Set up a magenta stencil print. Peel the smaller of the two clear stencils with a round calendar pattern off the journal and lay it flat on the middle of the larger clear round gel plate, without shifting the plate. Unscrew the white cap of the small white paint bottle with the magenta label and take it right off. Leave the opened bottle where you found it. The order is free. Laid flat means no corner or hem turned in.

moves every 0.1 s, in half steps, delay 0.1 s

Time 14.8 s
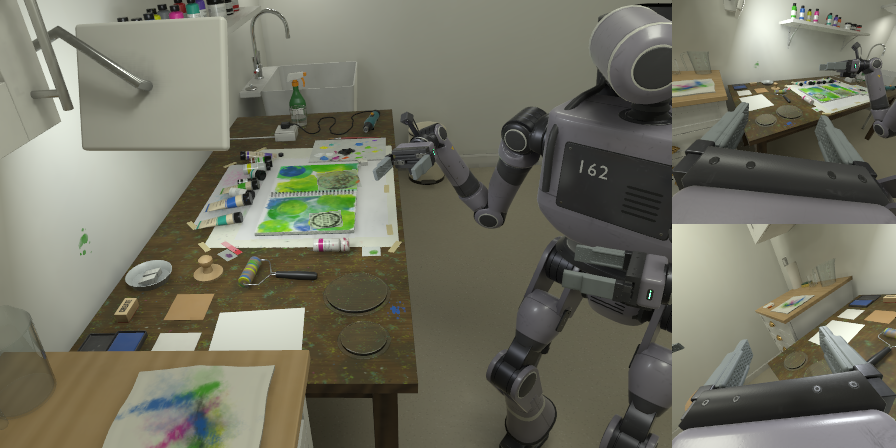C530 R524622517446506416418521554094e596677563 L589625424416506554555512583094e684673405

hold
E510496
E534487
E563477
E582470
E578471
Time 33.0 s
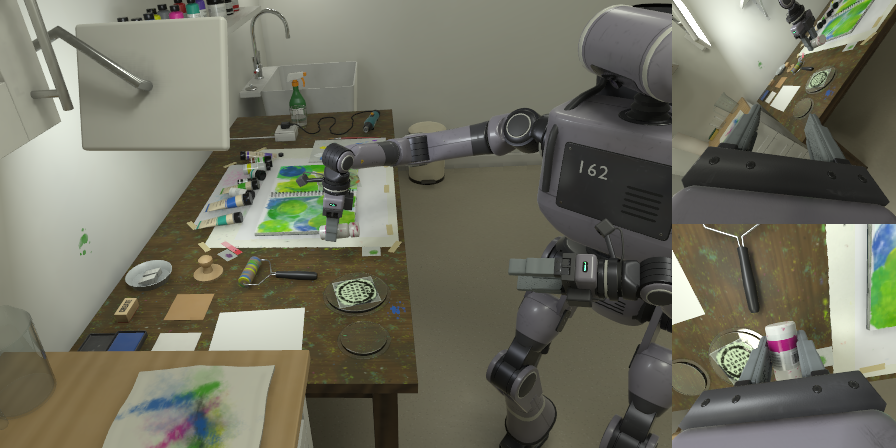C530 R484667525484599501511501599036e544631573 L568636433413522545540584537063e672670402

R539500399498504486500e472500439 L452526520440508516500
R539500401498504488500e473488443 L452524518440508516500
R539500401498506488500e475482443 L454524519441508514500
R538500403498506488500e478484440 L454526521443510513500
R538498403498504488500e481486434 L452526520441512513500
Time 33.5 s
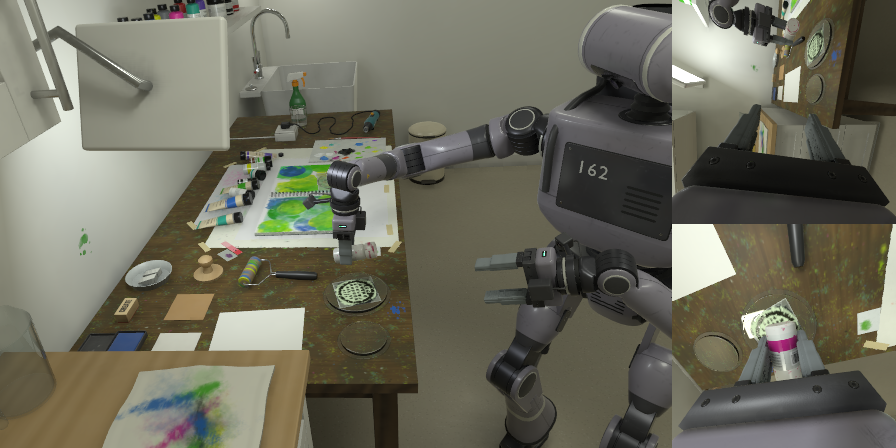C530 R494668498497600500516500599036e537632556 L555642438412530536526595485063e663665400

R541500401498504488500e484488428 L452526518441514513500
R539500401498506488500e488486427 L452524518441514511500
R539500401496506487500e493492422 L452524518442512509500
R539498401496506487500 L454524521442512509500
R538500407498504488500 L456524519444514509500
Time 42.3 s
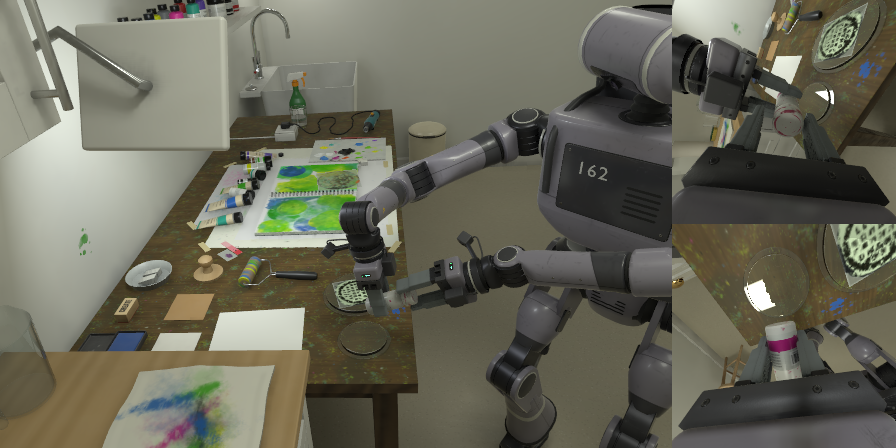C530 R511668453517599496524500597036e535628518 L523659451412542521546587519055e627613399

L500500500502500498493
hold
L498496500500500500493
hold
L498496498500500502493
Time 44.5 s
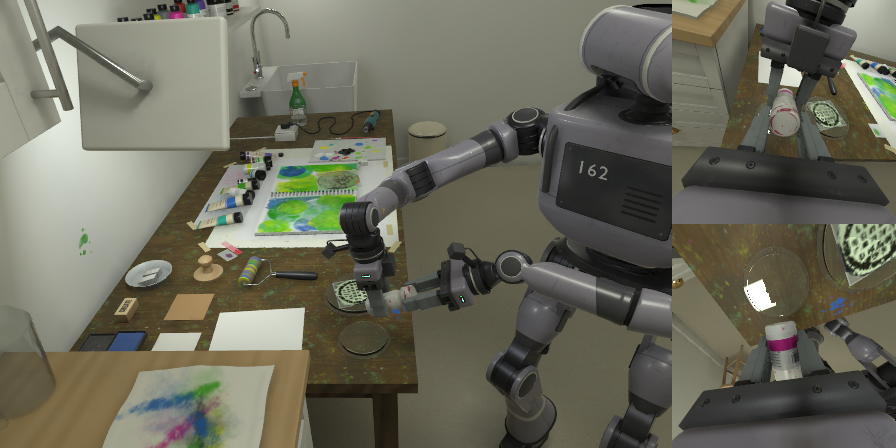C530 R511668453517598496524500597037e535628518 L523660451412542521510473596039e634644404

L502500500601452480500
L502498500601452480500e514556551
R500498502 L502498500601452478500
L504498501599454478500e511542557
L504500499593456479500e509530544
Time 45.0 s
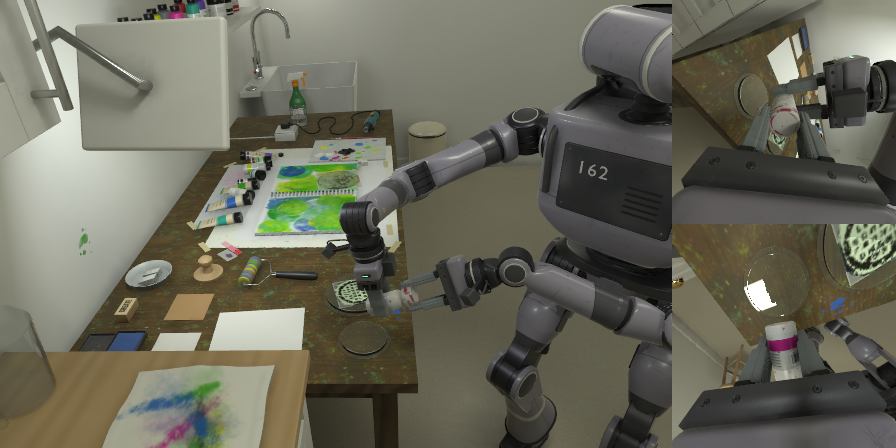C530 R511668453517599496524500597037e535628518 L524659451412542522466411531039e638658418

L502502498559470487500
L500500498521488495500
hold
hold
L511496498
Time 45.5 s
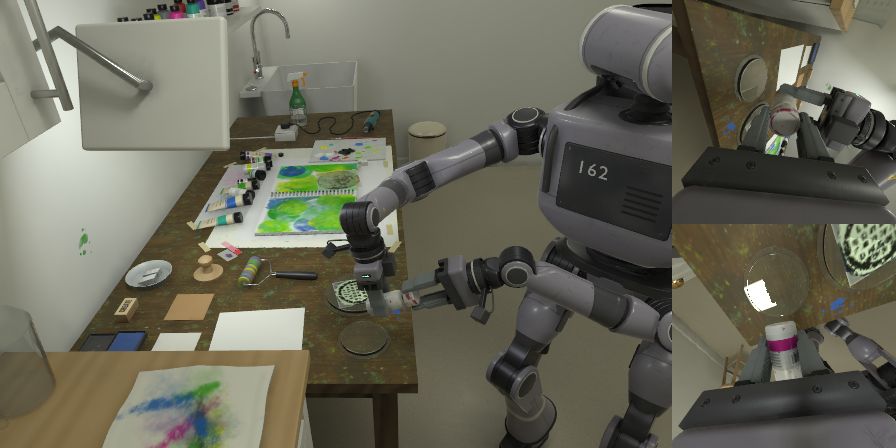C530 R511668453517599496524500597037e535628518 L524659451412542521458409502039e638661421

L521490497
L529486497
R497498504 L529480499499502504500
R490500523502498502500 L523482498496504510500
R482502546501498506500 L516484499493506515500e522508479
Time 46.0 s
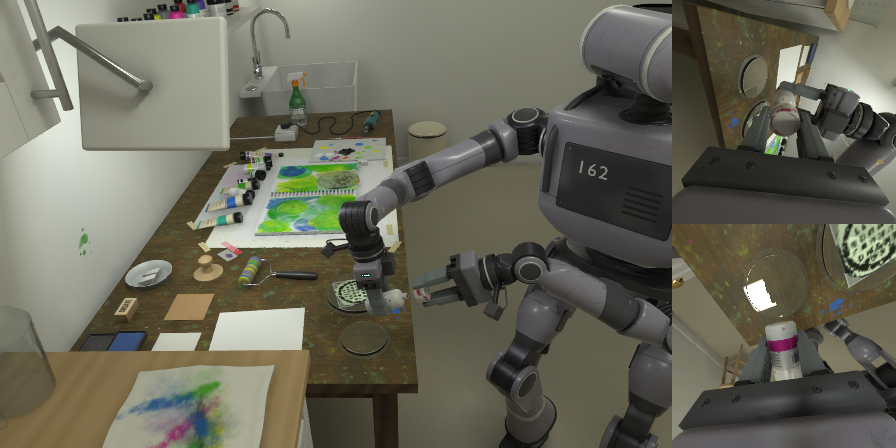C530 R510668454517599496524500597037e535628518 L530656450411540521459409503039e642663420

R472504572500496510500 L506486501490508521500
R463504589500496512500 L500488500490508523500
R459504601502494512500 L498488502490508525500
R461504603502494512500 L498490500492508525500
R460504605502494512500 L498490500492508525500
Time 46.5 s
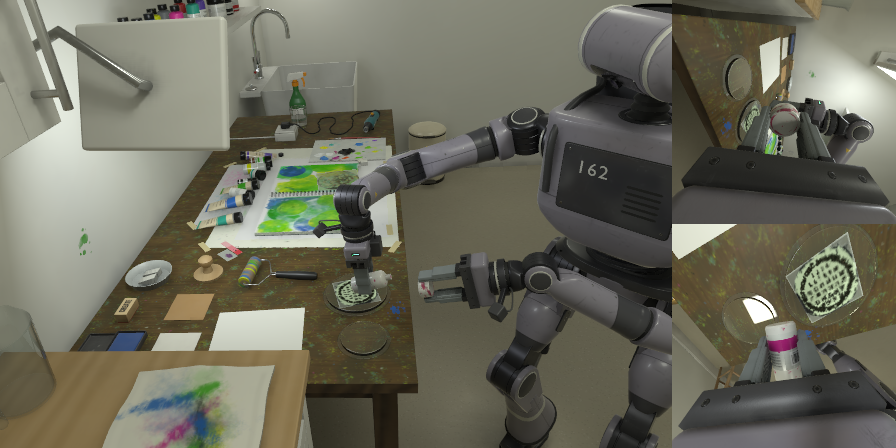C530 R502669476507600498519501598037e533629536 L531652450406524525478403513039e646665416

R459504603502496512500 L498490500490508523500
R459502603502496512500 L498490502490508523500
R459504603502494512500 L498490502490508523500e509504495
R459504603504494513500 L500490502490508525500e509504497
R458504605504496515500 L500488502492508525500e506498491
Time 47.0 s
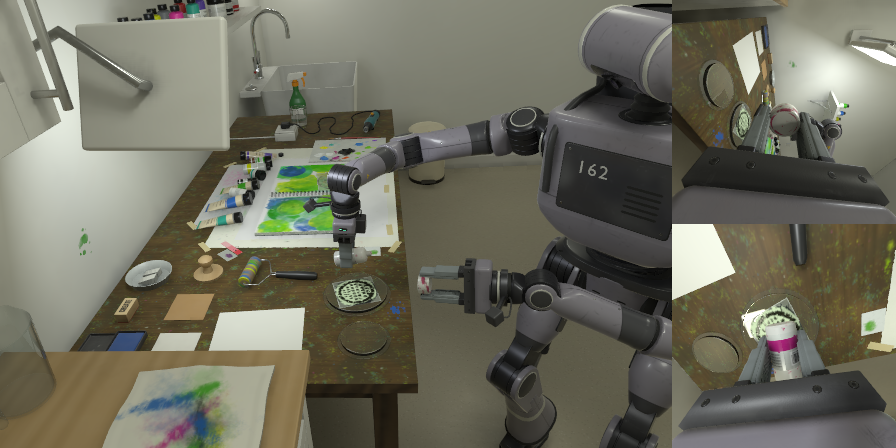C530 R492670503495600500514501599037e536626559 L531650450405506530501402522039e649665413

R459502603502496514500 L500490500492508523500e501490480
R459504603502494514500 L500488500490508523500e497484471
R461504601502494512500 L500490500490508525500e494474464
R461504603502496512500 L500488500490508525500e490466462
R461510599502496512500 L500490498492506523500e488464465
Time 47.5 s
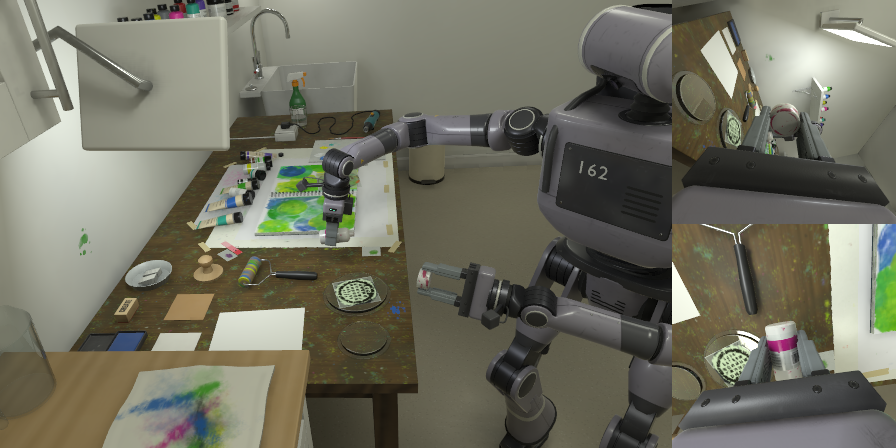C530 R482671530482598501510500600037e543619577 L530647450408488537524407528039e649662407

R465522589502496512500 L500490502490508523500e484466473
R475542567500496510500 L500490500490508523500
R485560542501498506500 L502490502490508523500
R493568519 L502492502492508521500
R497562506 L502492502493506519500
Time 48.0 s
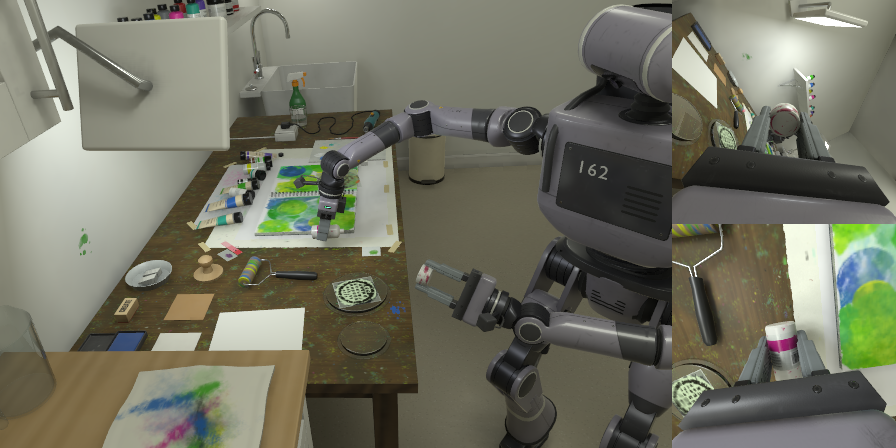C530 R475682548474597502507500600037e549614585 L531644451415472545545417533039e645654401

R500546500 L500492500494504513500e485480493
R502530498 L500496500496504510500e487482494
L500498500
R500504500 L500500500500500502500
hold
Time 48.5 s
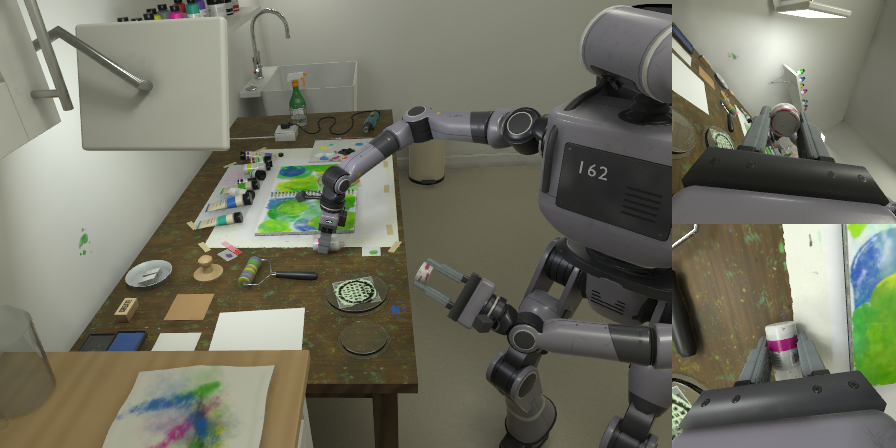C530 R475691548474597502507500600037e548617583 L531643451420466549553423534039e642650399

hold
R500500498500500500521
hold
hold
hold
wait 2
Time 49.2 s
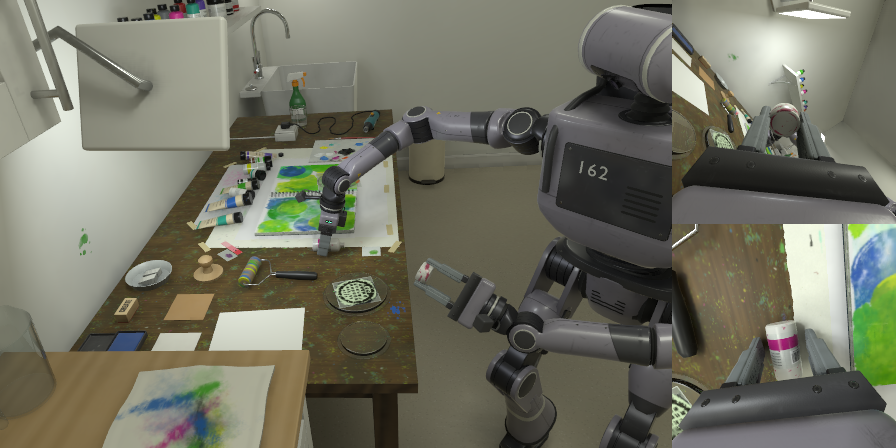C530 R475691548474597502507500600058e548617583 L531643451419466548553423535039e642650400

R502496500
R506478501
R512454500
R519428495498500500500
R527412486496500497500
R536412467493500495500
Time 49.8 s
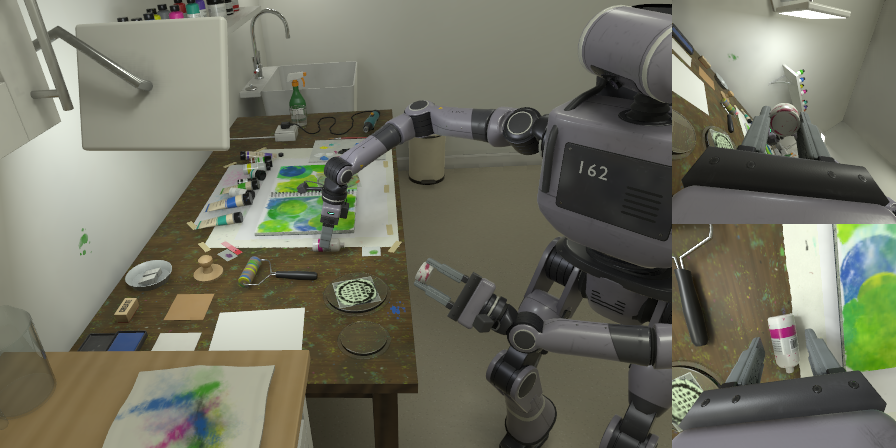C530 R478679548474597501507501600058e551611587 L531643451419466548553423535039e642650400

R542426444489500490500
R545446424486500488500
R548460409482502485503 L500500500
R549468403480502485500
R549470401480502485500
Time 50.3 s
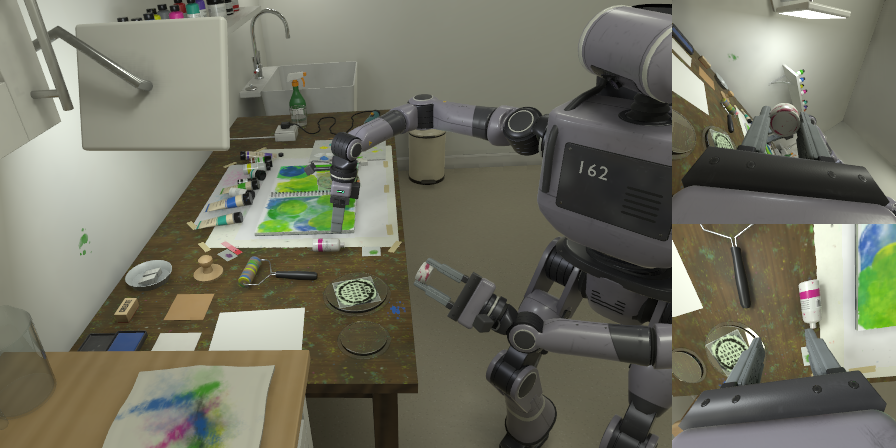C530 R488664532482598491508510599058e550610586 L531643451419466548554423535039e642650400

R547472402480500485500
R547472402480500485500
R546470404480502485500
R549470403480502485500e476518462
R549468403480502485500
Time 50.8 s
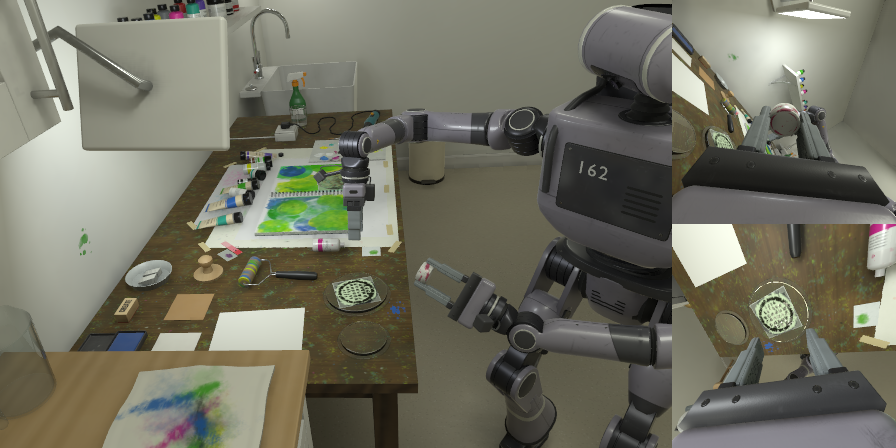C530 R502655504496596472512528595061e543618576 L531643451419466548553423535039e642650400

R547468402480500485500
R547468402480500485500
R546470404480502485503
R546468404480502485500
R546468404480502485500
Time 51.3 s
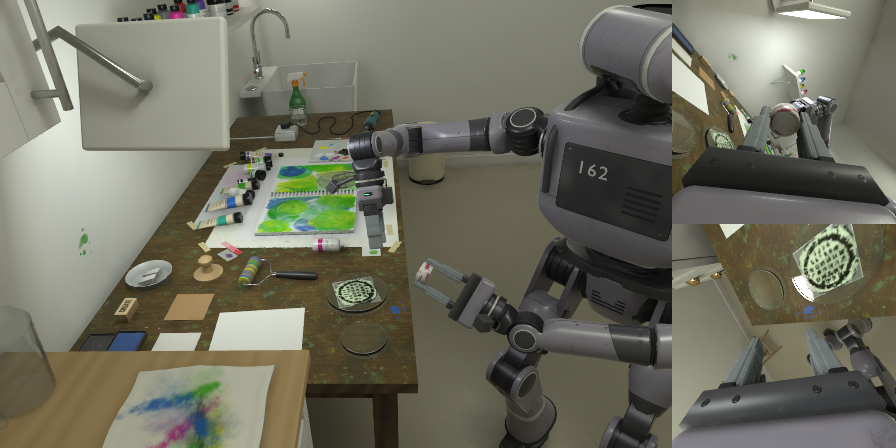C530 R513648481508590457517541589061e538622566 L531643451419466548553423535039e642650400

R546468406482502485500
R543472414482502487500
R534478431486500489500
R522484451489500492500
R512490474
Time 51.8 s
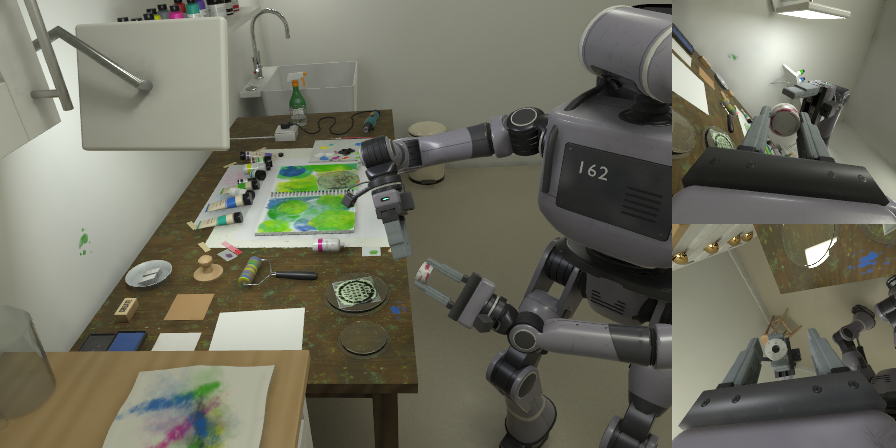C530 R524640456518580443524553581064e534627549 L531643451419466548553423535039e642650400

hold
hold
hold
hold
R510514488500500500496
R520528475
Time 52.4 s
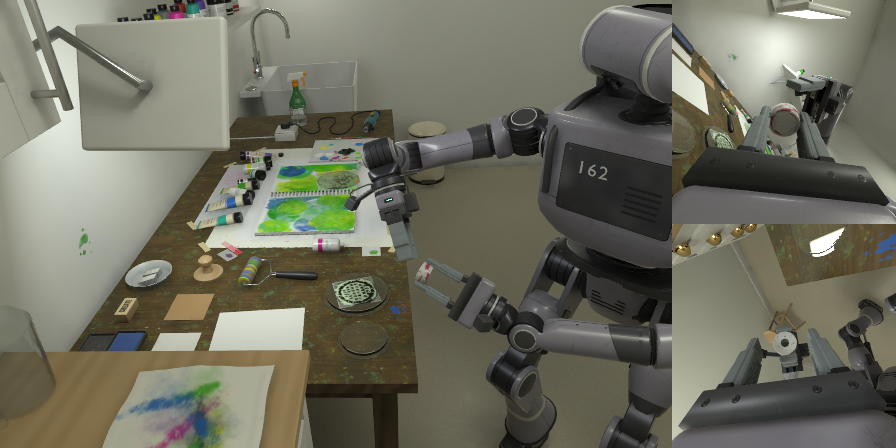C530 R525639454519579441525554580064e533627549 L531643451419466548553423535039e642650400

R525532470 L500500500
R525524474
R516514487500500500496
hold
hold
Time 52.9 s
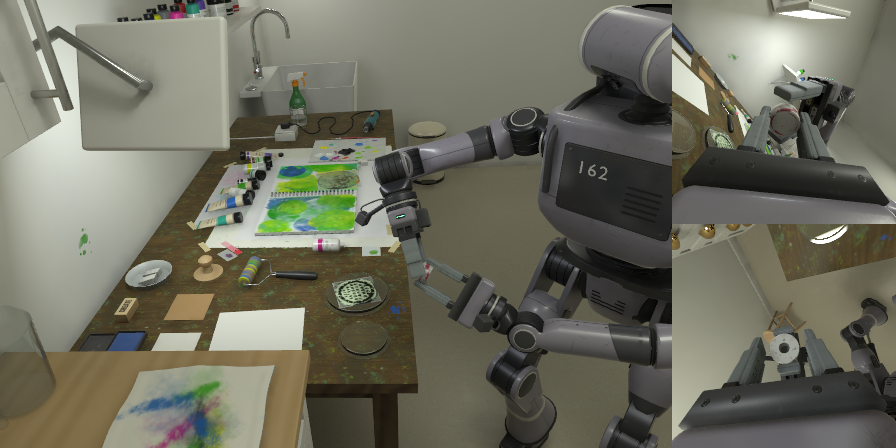C530 R530645448519579441525554580055e534630545 L531643451419466548553423535039e642650400

R498500500500500500496
hold
R500500500500500500496
hold
R500500500500500500496
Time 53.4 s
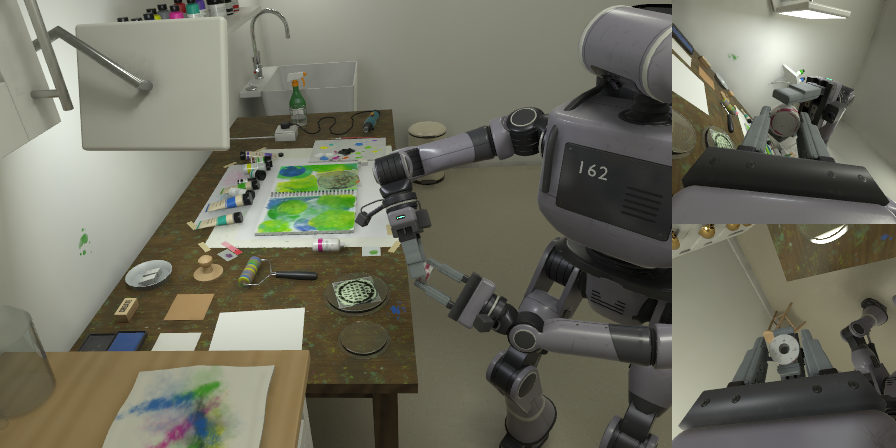C530 R530645448519579441525554580047e534630545 L531643451419466548553423535039e642650400

hold
R500500500500500500496
hold
R500500500500500500496
hold
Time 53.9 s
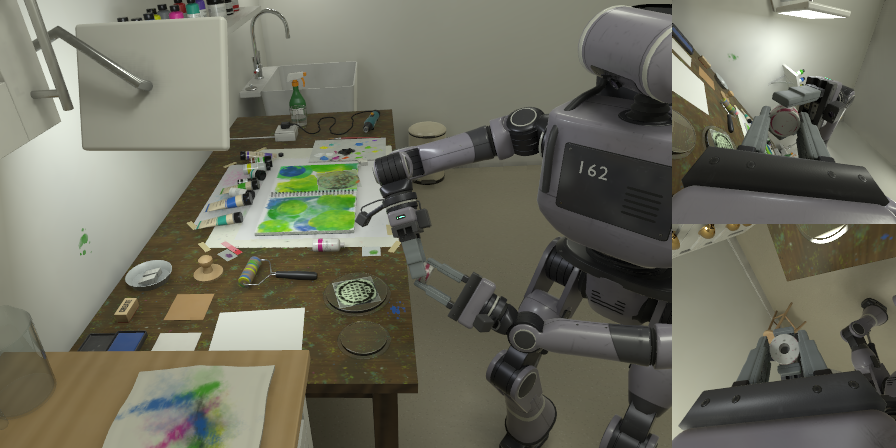C530 R530645448519579441525554580039e534630545 L531643451419466548553423535039e642650400

R500500500500500500496
hold
hold
L500500500500500500518
hold
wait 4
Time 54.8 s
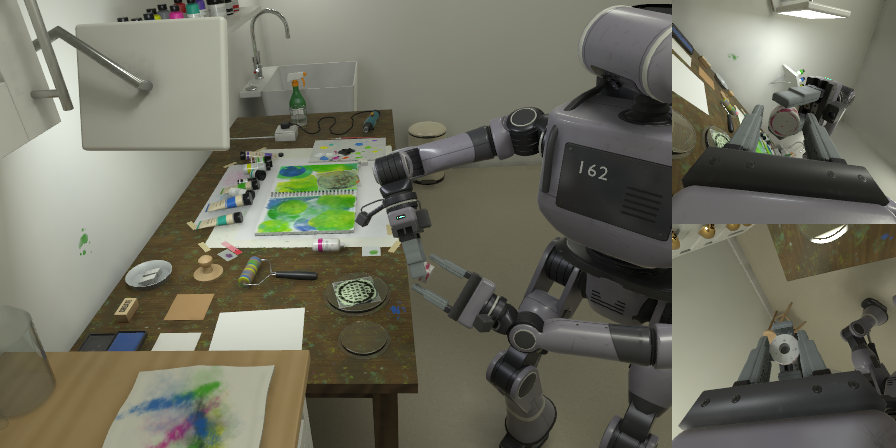C530 R530645448519579441525554580038e534630545 L531643451419466548553423535057e642650399

R491496507 L509504495
R473490518 L527510484
R464494524503496509500 L548512469500498500500
R470510523507492521500 L564506456500494500500
R478524523509490530500 L574498443500488500500
R487530520509490532500 L577486438500484500500
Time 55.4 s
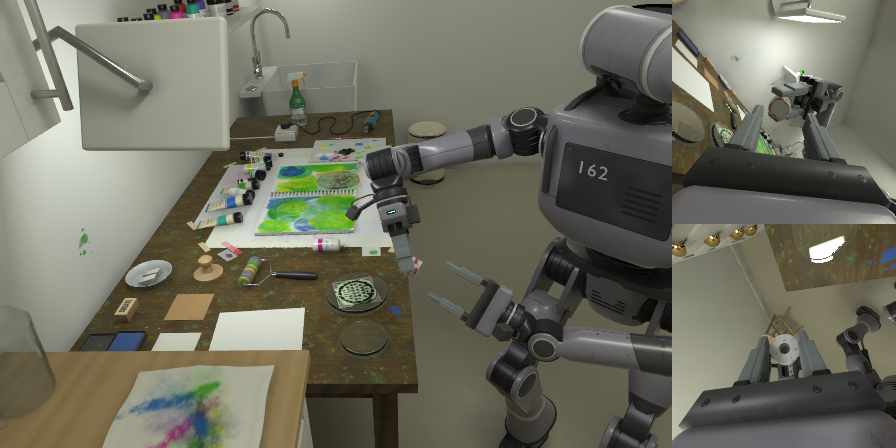C530 R524646453513582444517553583038e534628548 L542645443418466546552423536057e656654391

R491532519511488534500 L575478438500482500500
R491534517511488534500 L571476441500482502500
R491532517511488534500 L561480449500484502500
R491532517511488534500 L545486461500488500500
R491532519511488534500 L526490476500494500500
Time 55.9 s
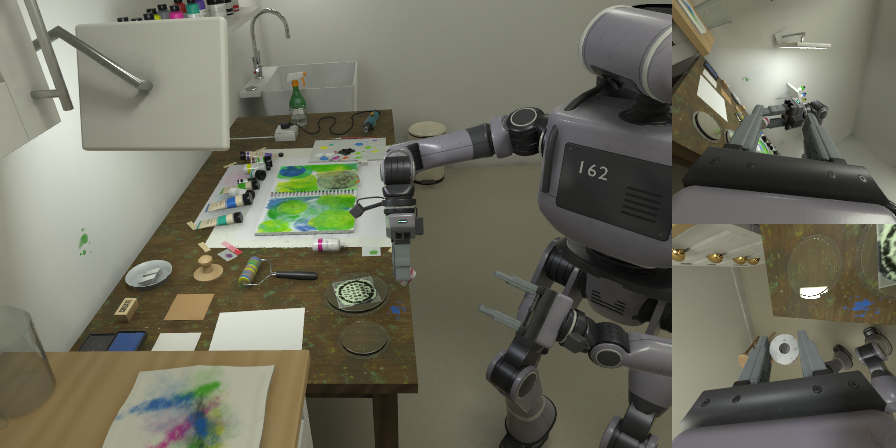C530 R521653457495588452495548588038e534628551 L558640429412466534546423544057e676659388

R491532519509490532500 L512496490
R491530517509490532500 Le505508509
R489530516511488532500
R489530516511488534500
R489532516511488534500
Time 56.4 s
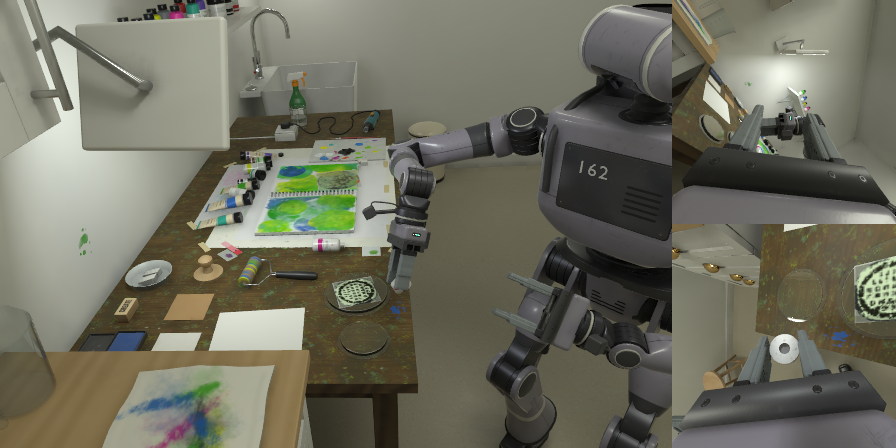C530 R519662462470587460471532590038e536629556 L562639425411466531545423545057e680660388

R491528517511488532500
R491528517511488532500
R491530515509490534500
R491532515509490534500
R494542513509490530500
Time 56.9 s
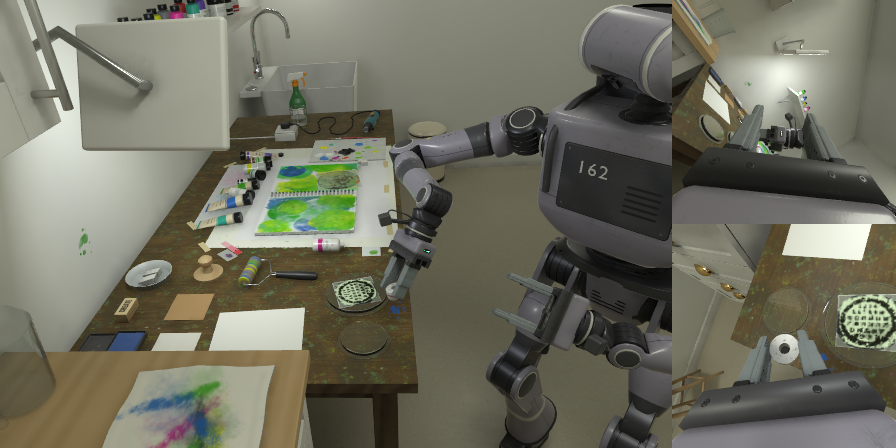C530 R517669466451579463456514589038e537631558 L562639426411466531545423545057e680660388

R494560511508490524500
R497568508505494517500
R497558504
R500538502
hold
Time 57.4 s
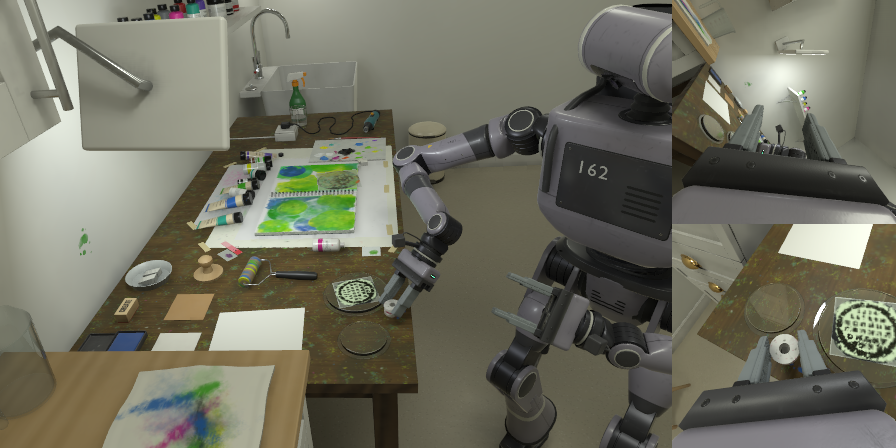C530 R515683468439571464449500586038e540637559 L562639426411466531545423545057e680660388

hold
hold
hold
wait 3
R498502500
R498506500
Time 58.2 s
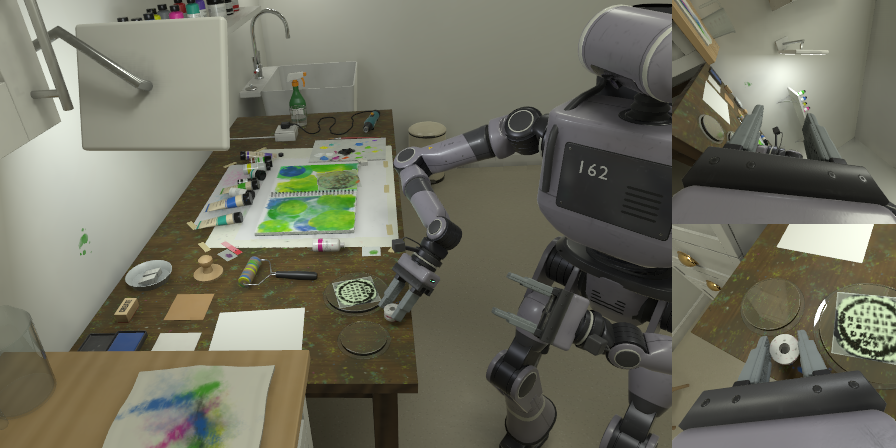C530 R515685469439571464449500586038e540637559 L562639426411466531545423545057e680660388

R500510500
R502512500
R502512498e495492495
R500512498e489482492
R498512500e484470487
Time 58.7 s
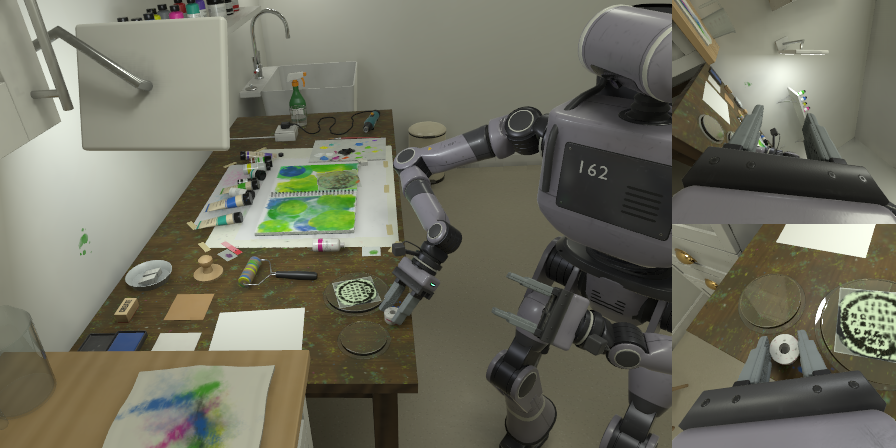C530 R515688468439571464449500586038e539636558 L562639426411466531545423545057e680660388

R500512502e484466489
R500510500500498500500e482462485
R500514500e483462483
R500500500500500498500e505510505
R500500502
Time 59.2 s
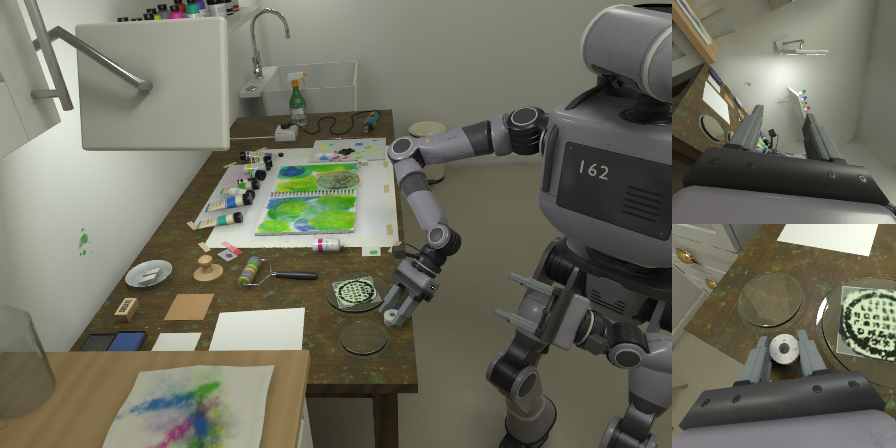C530 R515690468439571463448500586038e536630556 L562639425411466531545423545057e680660388

hold
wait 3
R500500500500500500516
hold
hold
hold
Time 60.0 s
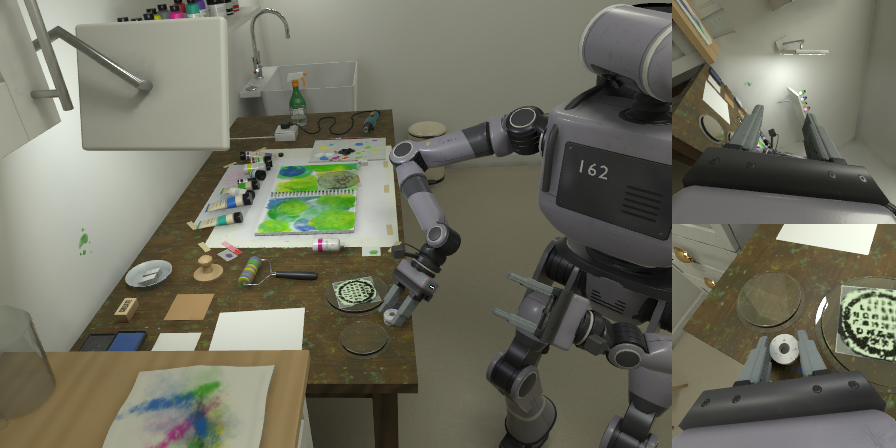C530 R515690469440571464449500586038e537632557 L562639426411466531545423545057e680660388

hold
hold
R502496500
R509482506
R518466511
R526450516
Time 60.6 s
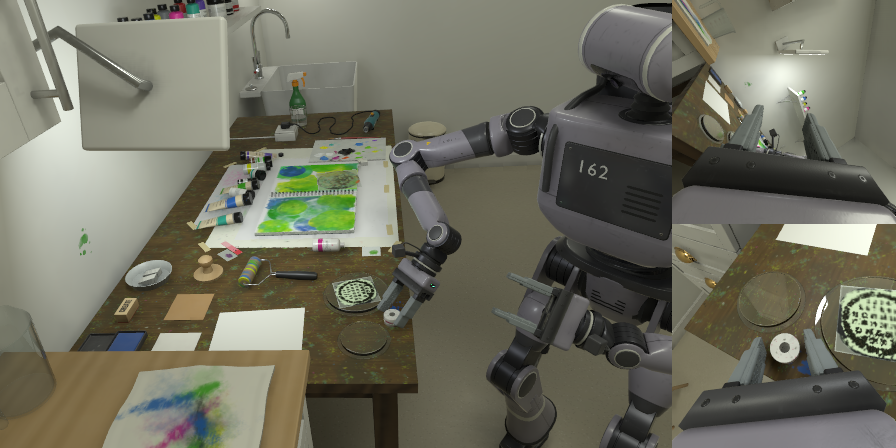C530 R516688469440571464449500586054e537631558 L562639426411466531545423545057e680660388

R531440519
R531438519
R530442517
R522456514
R514470511
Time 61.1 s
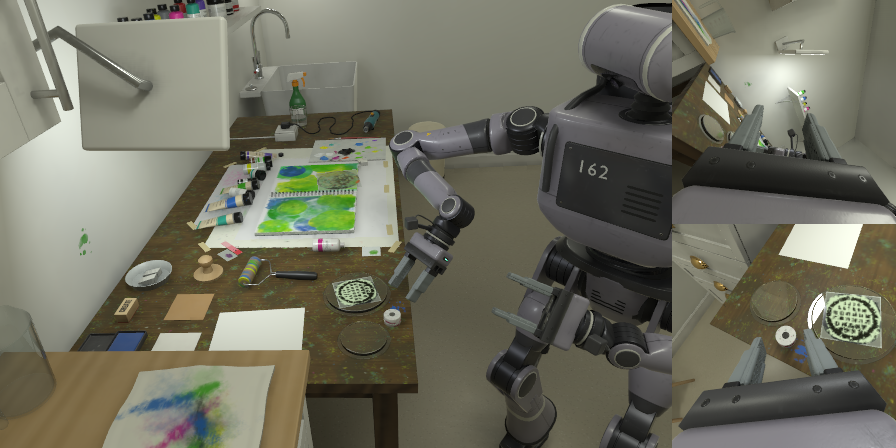C530 R525672474440571463448500586054e537625563 L562639426411466531545423545057e680660388

hold
R502496500
hold
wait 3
R500502500
hold
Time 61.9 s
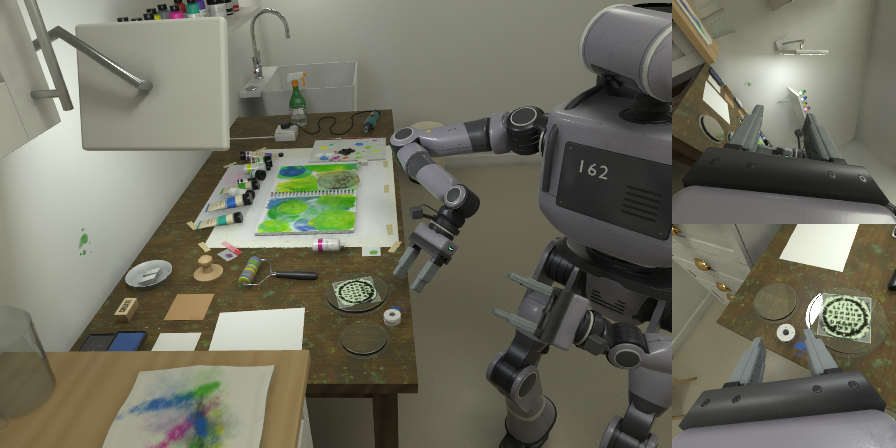C530 R526670475439571464449500586054e537625563 L562639426411466531545423545057e680660388

R500502500
hold
hold
hold
hold
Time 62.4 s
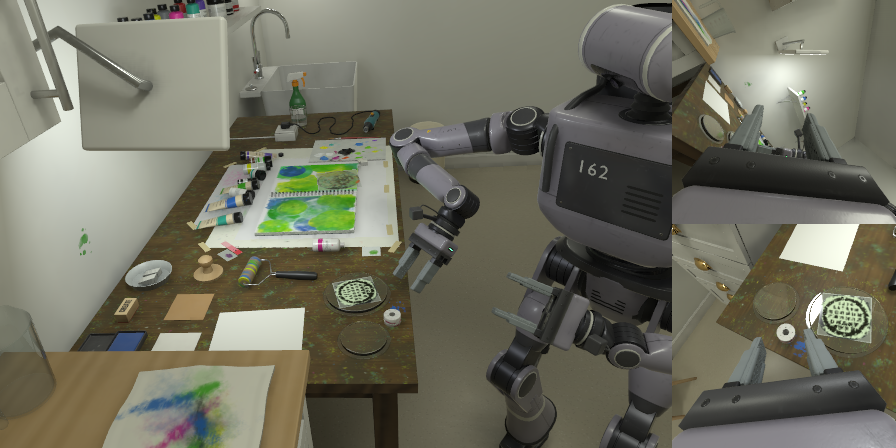C530 R526670475439571464449500586054e537625563 L562639426411466531545423545057e680660388

hold
hold
hold
hold
hold
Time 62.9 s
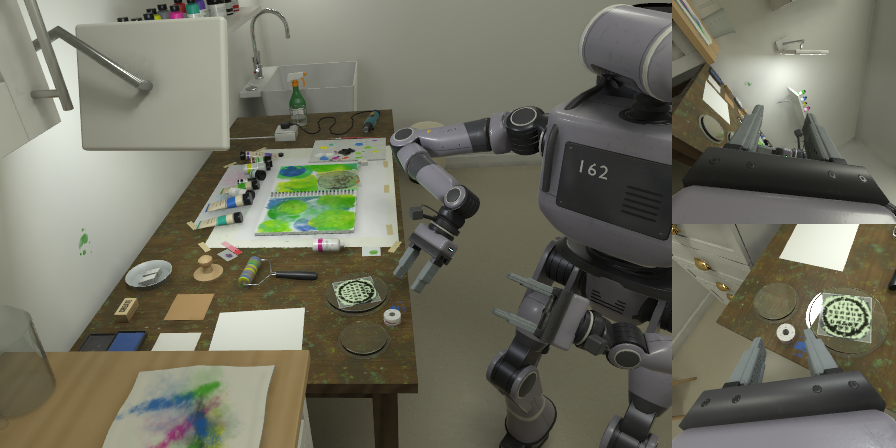C530 R526670475439571464449500586054e537625563 L562639426411466531545423545057e680660388

done
